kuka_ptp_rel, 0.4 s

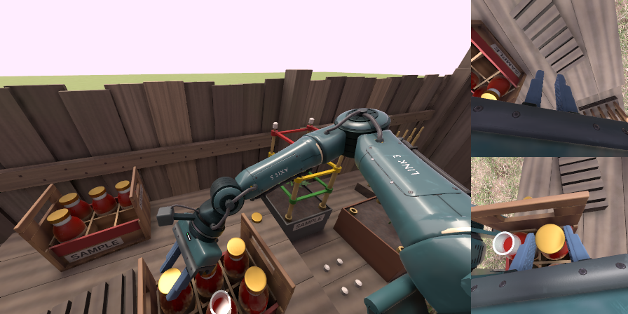R joints 103 31 -113 124 -69 31 -28, 303 45 188, -17 65 -74, 96 26 1, 45. L joints 114 73 -97 116 -77 101 -86, 378 333 280, 0 0 -100, -78 63 0, 20. Torso joints 412. Base. Camera 115 -30 564, 82 -29 -50, -33 -94 0

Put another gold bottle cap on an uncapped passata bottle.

R: PTP_REL {A1 -0.09, A2 0.15, A3 0.14, A4 0.05, A5 0.17, A6 0.05, A7 -0.10}
R: GRIP(59.6)
